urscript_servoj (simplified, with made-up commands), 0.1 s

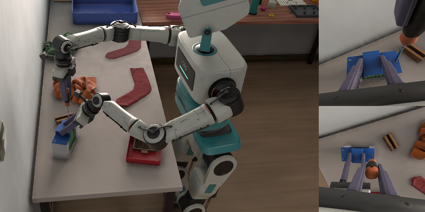R joints 95 12 -84 43 -92 99 63, 620 -153 253, 0 0 -100, -53 -85 0, 31. L joints 65 3 -75 68 -145 60 42, 647 -92 119, 60 -29 -75, -43 -90 0, 48. Torso joints 391. Base. Camera 732 1296 1403, -27 -72 -64, -95 30 7
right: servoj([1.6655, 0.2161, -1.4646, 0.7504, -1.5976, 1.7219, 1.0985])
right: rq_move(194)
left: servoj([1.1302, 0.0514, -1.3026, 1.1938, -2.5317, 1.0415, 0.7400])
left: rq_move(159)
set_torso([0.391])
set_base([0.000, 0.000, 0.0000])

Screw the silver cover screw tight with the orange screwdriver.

right: servoj([1.6601, 0.2184, -1.4641, 0.7532, -1.6024, 1.7171, 1.5956])
right: rq_move(214)
left: servoj([1.1308, 0.0501, -1.3024, 1.1921, -2.5311, 1.0425, 0.7403])
left: rq_move(172)
set_base([0.000, 0.000, 0.0002])
